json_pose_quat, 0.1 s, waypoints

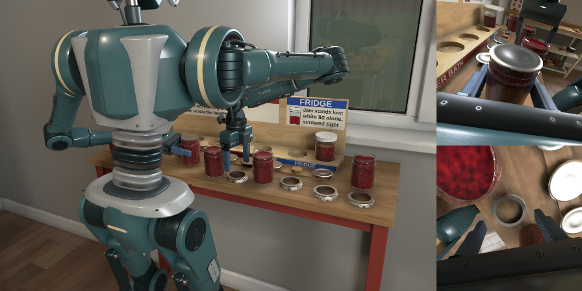R 303 -127 57, 0 0 -100, 96 -26 0, 84. L 347 74 62, 11 -98 -18, -99 -11 -1, 67. Base. Camera -656 -590 531, 82 45 -36, 47 -88 -5
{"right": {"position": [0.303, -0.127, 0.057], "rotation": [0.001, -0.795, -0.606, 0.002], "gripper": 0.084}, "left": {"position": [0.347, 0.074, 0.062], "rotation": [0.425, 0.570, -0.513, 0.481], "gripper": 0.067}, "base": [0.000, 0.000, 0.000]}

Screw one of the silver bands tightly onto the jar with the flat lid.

{"right": {"position": [0.303, -0.126, 0.053], "rotation": [0.000, -0.795, -0.606, 0.002]}, "left": {"position": [0.346, 0.075, 0.062], "rotation": [0.420, 0.574, -0.510, 0.483], "gripper": 0.057}}
